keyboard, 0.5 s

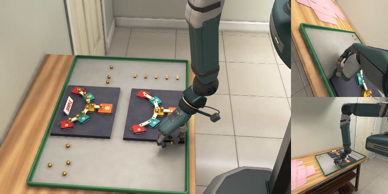R 74 922 823, 0 100 0, -92 0 -38, 2, tips 17 33 106, 18 57 107, 6 43 70. Base. Camera 945, -1 66 75, 100 1 0

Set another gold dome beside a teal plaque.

> a41 r24 w90 e12 x2
